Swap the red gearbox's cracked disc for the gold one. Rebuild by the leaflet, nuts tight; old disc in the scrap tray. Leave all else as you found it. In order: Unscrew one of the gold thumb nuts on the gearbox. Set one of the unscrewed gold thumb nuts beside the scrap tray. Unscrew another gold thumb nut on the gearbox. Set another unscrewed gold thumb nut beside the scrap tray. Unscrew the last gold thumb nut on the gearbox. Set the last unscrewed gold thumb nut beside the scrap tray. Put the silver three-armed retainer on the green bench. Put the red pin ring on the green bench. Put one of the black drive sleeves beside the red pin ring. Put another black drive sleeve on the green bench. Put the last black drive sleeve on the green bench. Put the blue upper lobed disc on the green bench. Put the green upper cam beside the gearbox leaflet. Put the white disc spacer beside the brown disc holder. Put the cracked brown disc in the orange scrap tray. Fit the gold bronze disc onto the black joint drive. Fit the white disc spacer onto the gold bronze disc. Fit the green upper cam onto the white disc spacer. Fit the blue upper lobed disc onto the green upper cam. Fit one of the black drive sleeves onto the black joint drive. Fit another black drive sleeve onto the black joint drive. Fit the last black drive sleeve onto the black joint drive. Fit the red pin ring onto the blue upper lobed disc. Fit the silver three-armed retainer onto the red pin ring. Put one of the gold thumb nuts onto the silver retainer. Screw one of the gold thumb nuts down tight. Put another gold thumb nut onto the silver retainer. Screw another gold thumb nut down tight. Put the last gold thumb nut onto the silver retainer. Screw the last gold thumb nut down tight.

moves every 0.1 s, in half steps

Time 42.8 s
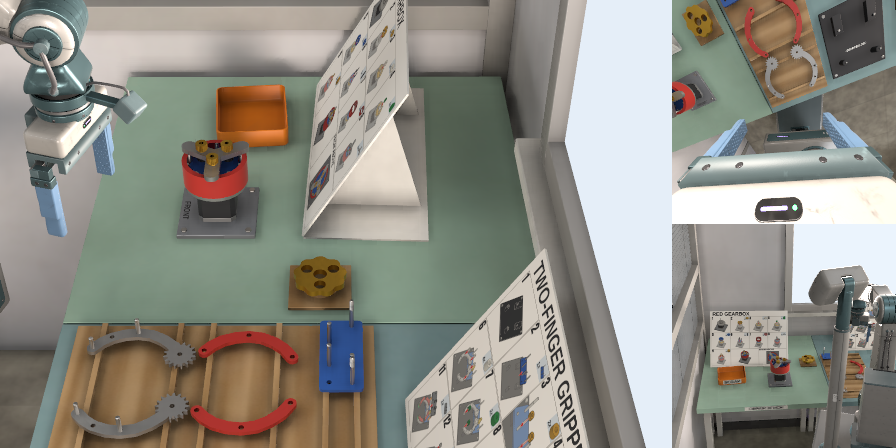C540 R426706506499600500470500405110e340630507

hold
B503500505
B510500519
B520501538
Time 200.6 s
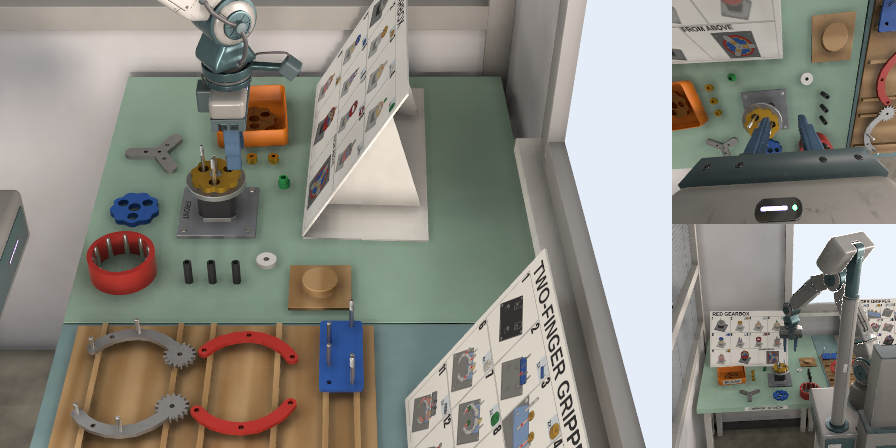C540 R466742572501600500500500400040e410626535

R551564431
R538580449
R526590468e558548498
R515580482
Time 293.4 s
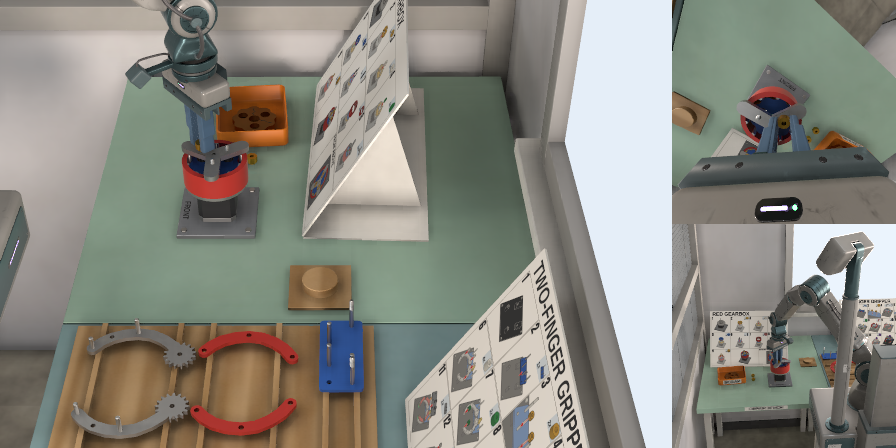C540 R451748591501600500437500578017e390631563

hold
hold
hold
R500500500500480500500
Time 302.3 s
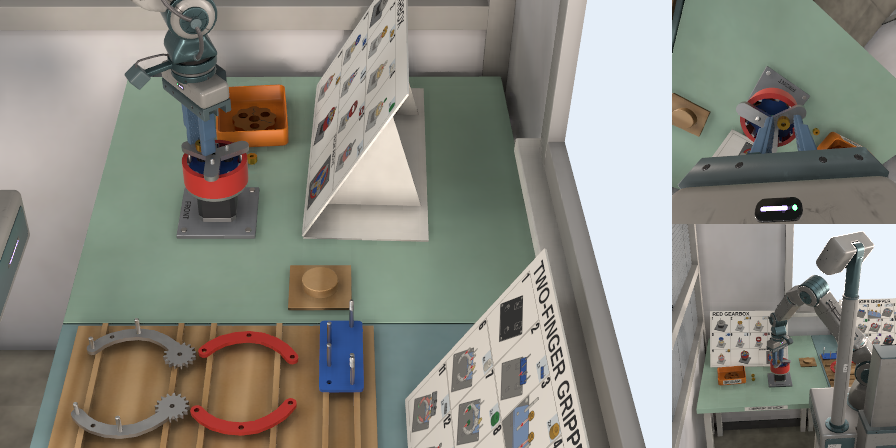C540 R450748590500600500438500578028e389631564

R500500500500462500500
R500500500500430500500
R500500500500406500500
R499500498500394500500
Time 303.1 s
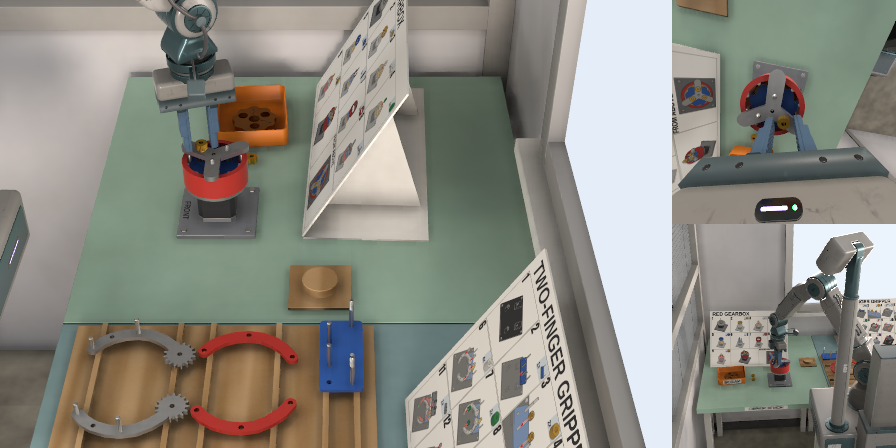C540 R450748591500600500407500464028e397628554

R502500499498390501500
R498500501500390500500
R500498500500392500500
R499500498500392500500
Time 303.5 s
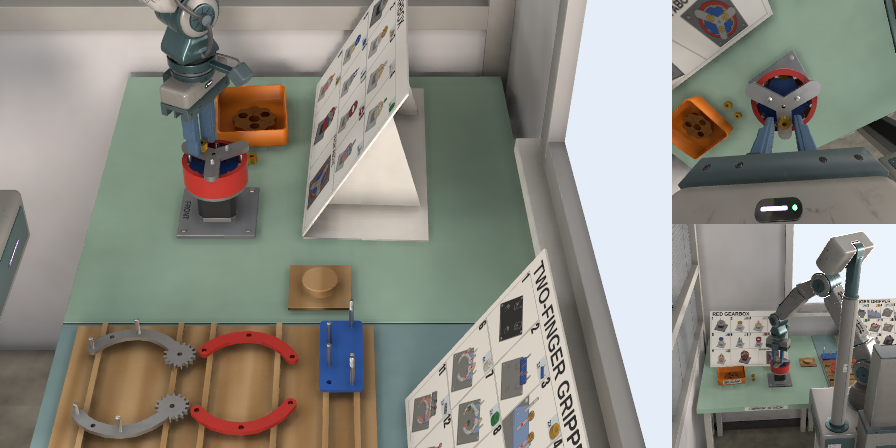C540 R450748591500600500463500407028e402627549

R500500500500390500500
R500500500500390500500
R500500500497392499500
R500500500497392499500
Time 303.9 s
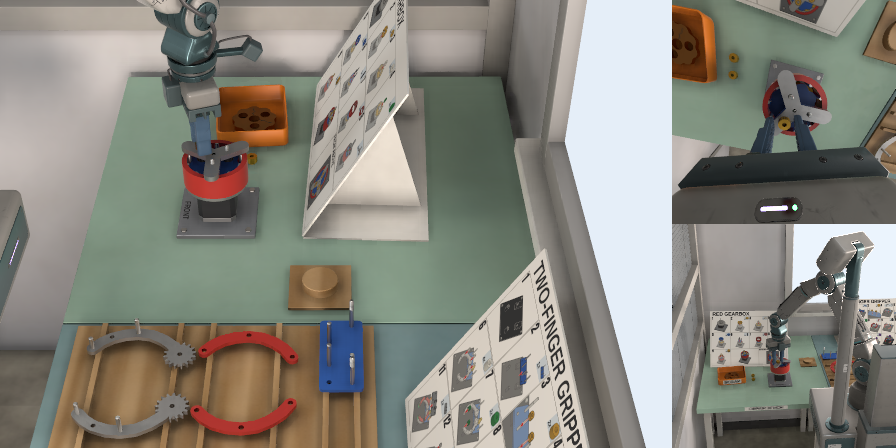C540 R450748591500600500542500409028e407628543

R500500500500390500500
R501500497500390500500
R501500497498390501500e530508468
R500500500498392501500
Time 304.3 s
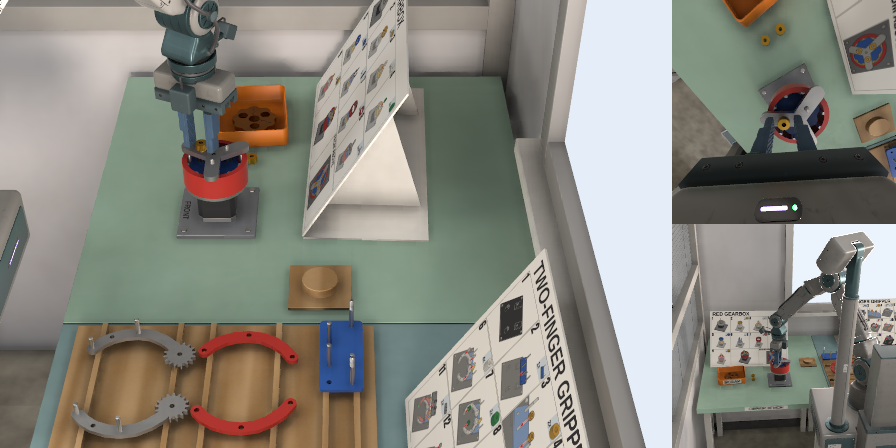C540 R450748591500600500595500469028e413629538

R500500500500392500500
R500500500500390500500
R500500500499390498500
R500500500500392500500
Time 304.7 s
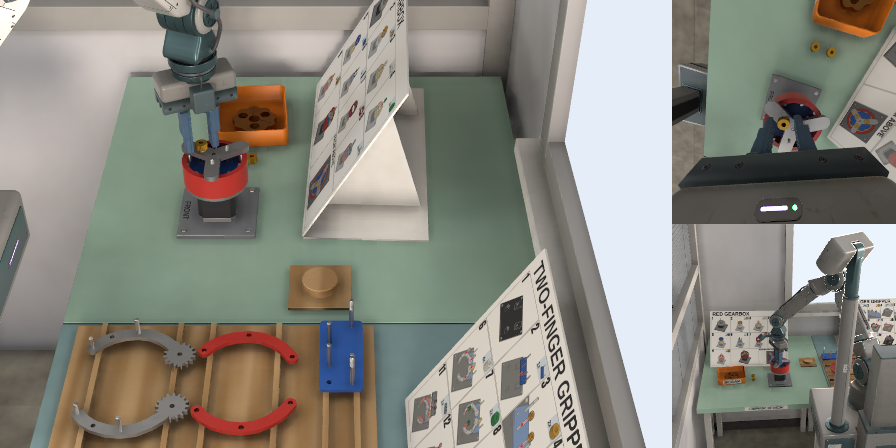C540 R451748591500600500588500548028e419631532

R500500500498392501500
R500500500498390501500
R500500500500390500500
R499500498500390500500
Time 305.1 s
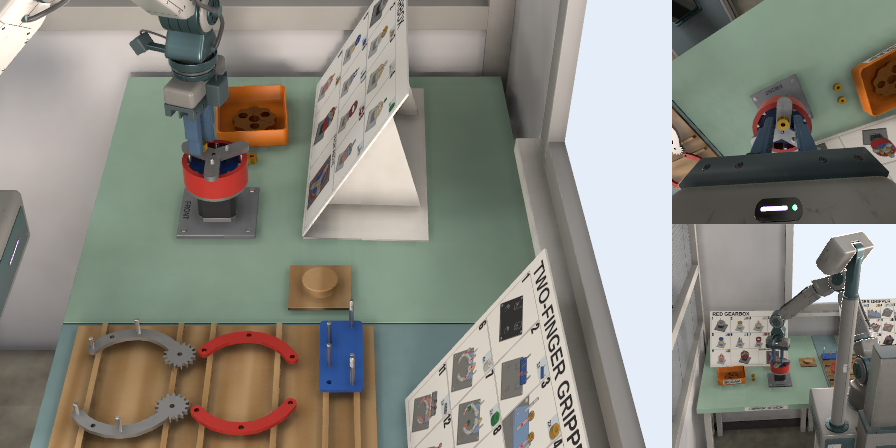C540 R450748591500600500526500597028e425635526

R500500500500390500500
R500502500500392500500
R500500500500392500500
R500500500500392500500
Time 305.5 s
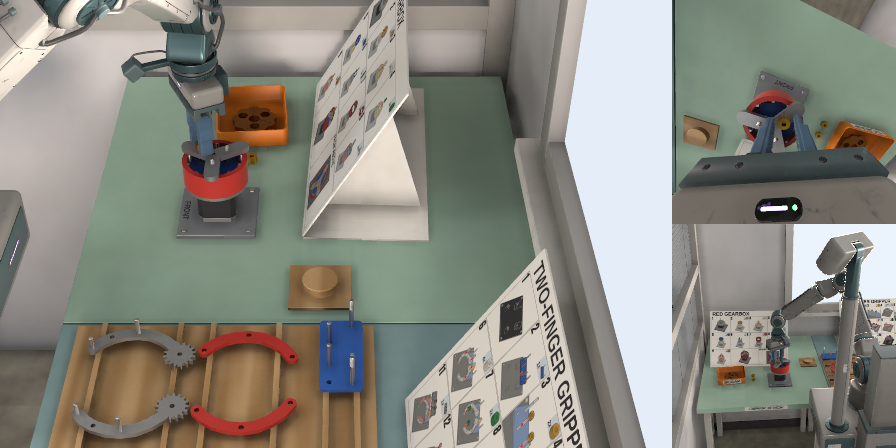C540 R451748591500600500448500585028e431640520

R500500500498400501500
R500500500498414501500
R500500500500448500500
R500500500500480500500
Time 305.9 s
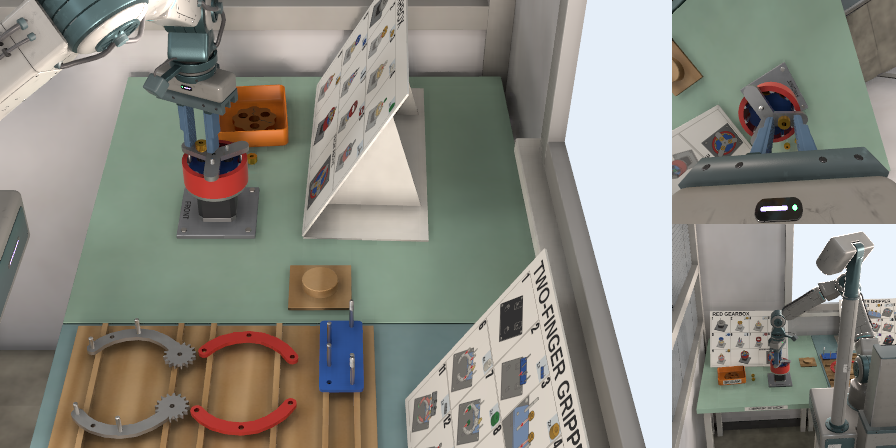C540 R451748591500600500409500540028e436644516

R498500501
hold
R500500500500502500482
hold
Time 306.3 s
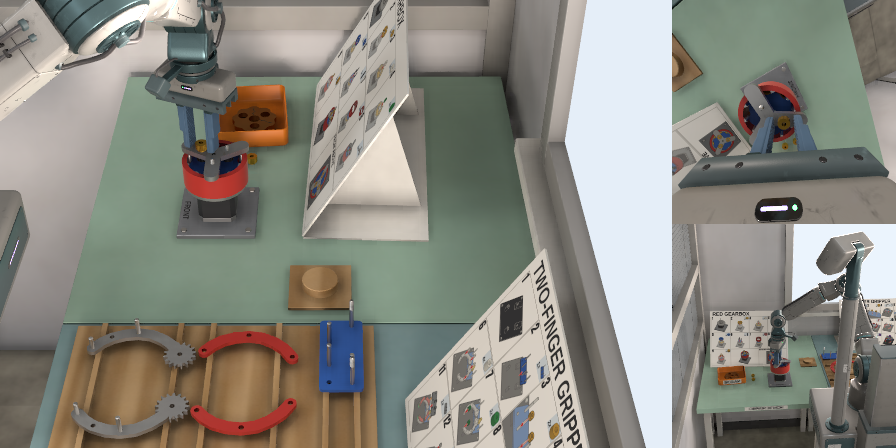C540 R451748591500600499408500539022e436645516

hold
hold
R500500500500506500500
R500500500502536499500
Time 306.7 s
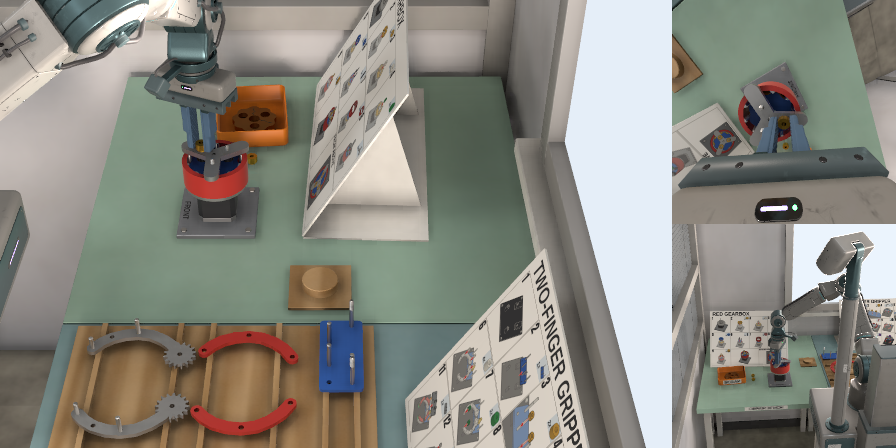C540 R451748591500600499409500541017e436644517

R500500500502570499500
R500500500500594500500
R500500500500606500500
R500500500500608500500
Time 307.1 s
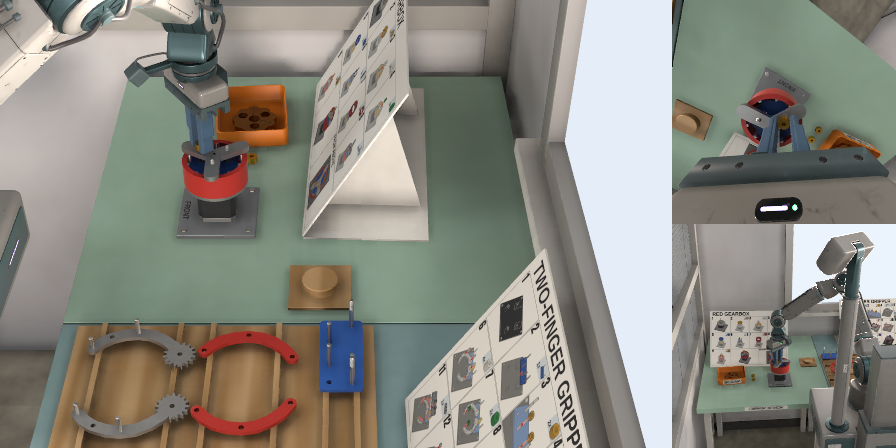C540 R451748591500600500451500587017e431639521

R500500500502608499500
R500500500502610499500
R498500501500610500500
R498500501500610500500
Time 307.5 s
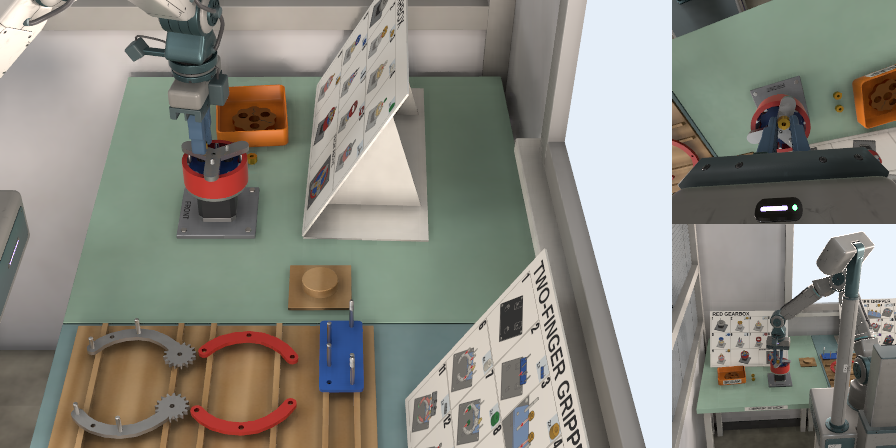C540 R451748591500600500530500596017e425634527

R498500501500610500500
R498500501502610499500
R499500503502608499500
R499500503502608499500
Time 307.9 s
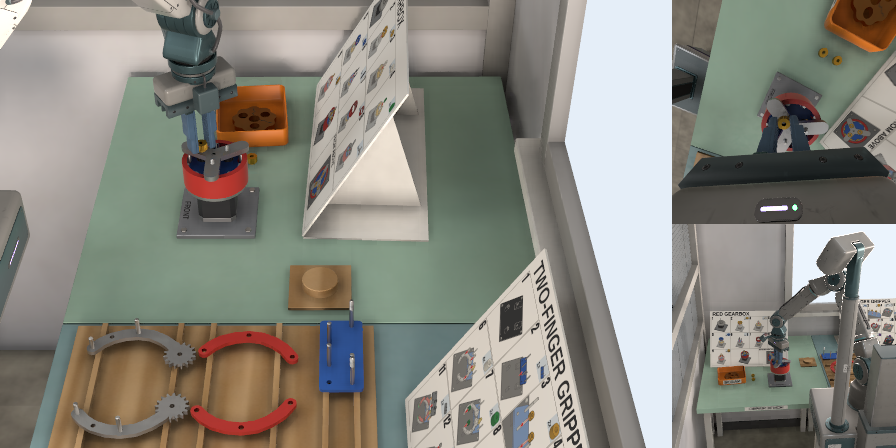C540 R450748590500600500590500544017e418631532

R499500503502610499500
R501500502502610499500
R501500502502608499500
R501500502502610499500
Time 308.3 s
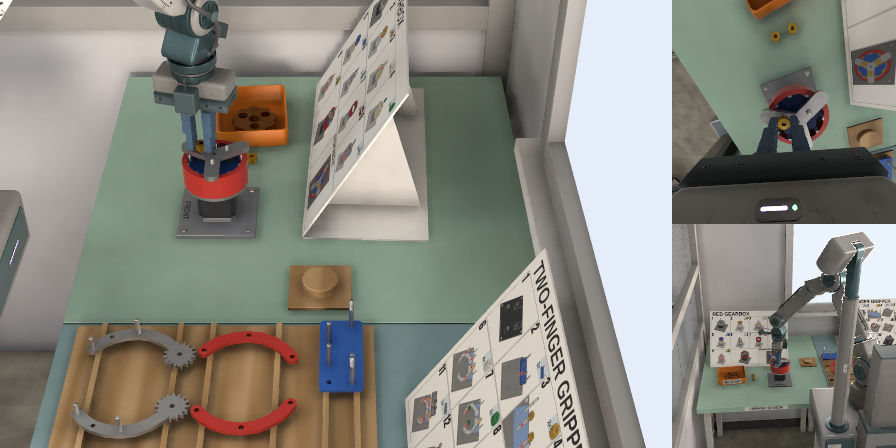C540 R450748590500600499594500465017e413629538

R501500502502610499500
R501500502502610499500
R501500502502608499500
R501500502502608499500
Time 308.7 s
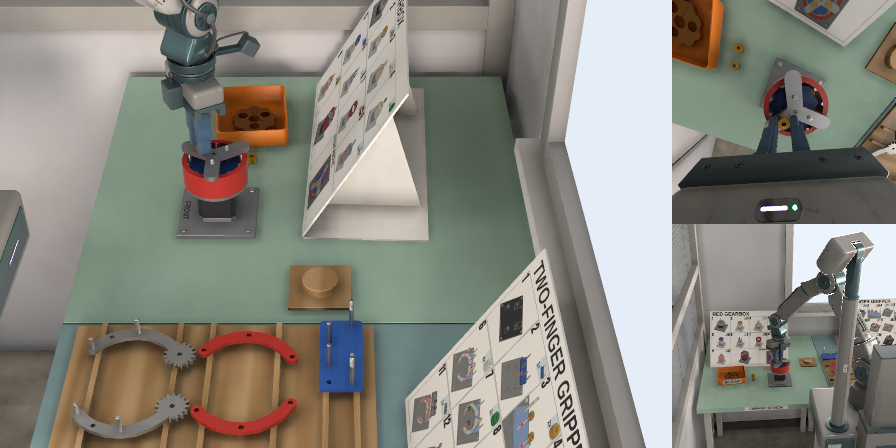C540 R450748590500600499539499408017e407628544

R501500502502610499500
R501500502502610499500
R503500501502610499500
R503500501503610501500
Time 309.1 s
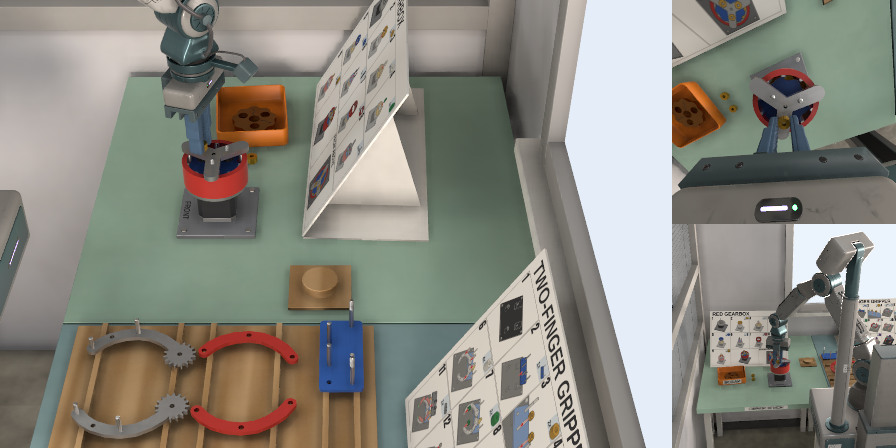C540 R450748591500600499459499409017e402628549

R502500499502608499500
R502500499502608499500
R502500499502610499500
R500500500500610500500
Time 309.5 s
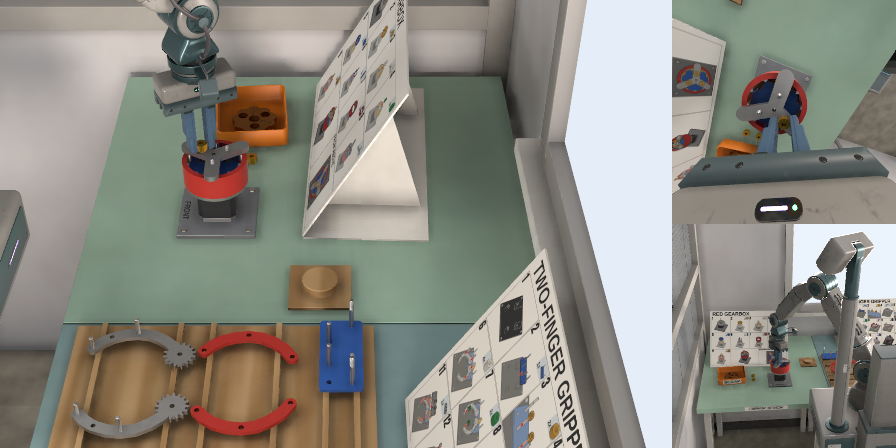C540 R450748591500600500406500467017e397628554

R500500500500610500500
R500502500500610500500
R499502498502610499500
R499502498500604500500
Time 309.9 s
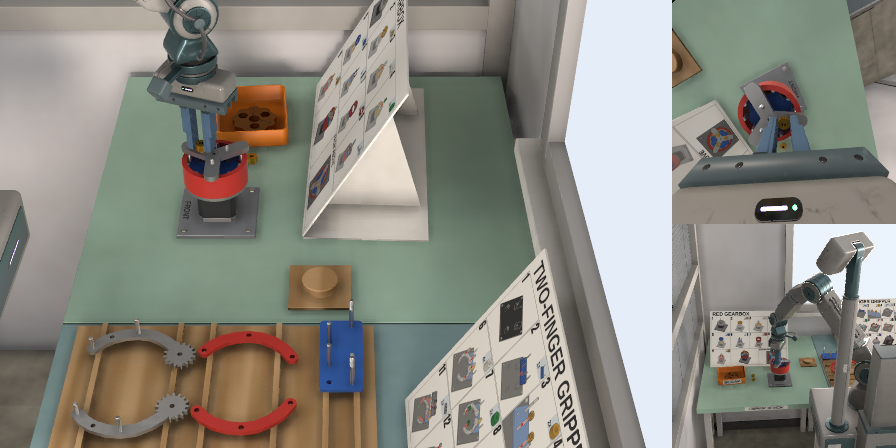C540 R451748591500600500411500545017e392630560

R499502498500590500500
R500502500500552500500
R500502500500520500500
hold
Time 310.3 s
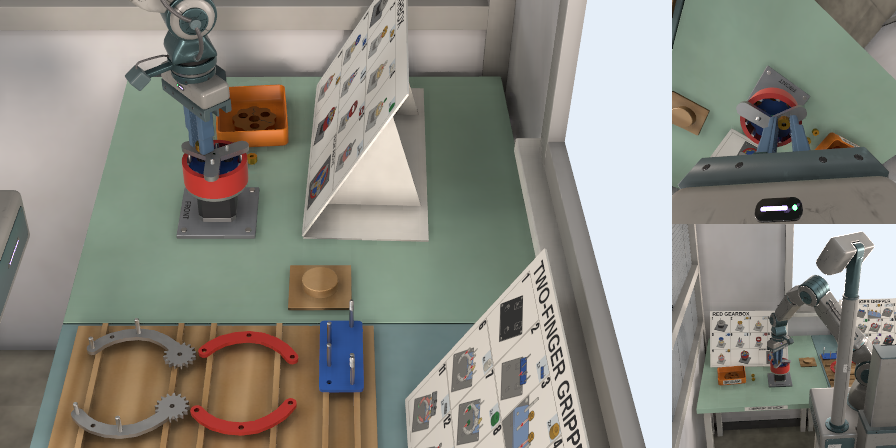C540 R451748590500600500437500577017e389631563

hold
R500500500500500500511
hold
hold
